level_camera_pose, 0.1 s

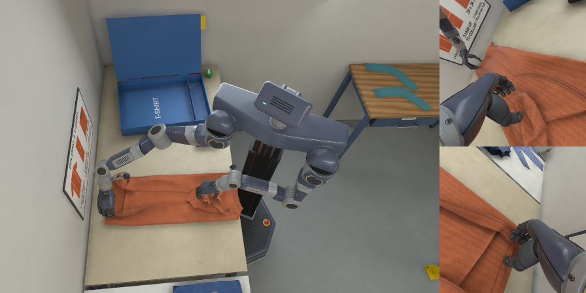R -368 1633 647, 0 100 2, 11 2 -99, 41, tips 15 18 125, 21 75 125, 4 75 125, -13 76 122, -28 77 109. L 96 1600 719, -1 98 -19, 95 -5 -31, 52, tips 15 -14 124, 21 -80 125, 4 -81 125, -13 -81 122, -28 -83 110. Base. Camera 2462, 8 84 53, 100 -10 0
R408908412500600502511502401041t500500500i500500500m500500500r500500500l500500500 L524900430499598481595495469052t500500500i500500500m500500500r500500500l500500500 B500500500

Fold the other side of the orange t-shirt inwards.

R408909414500600504511504401041 L524898429498599483595497468052
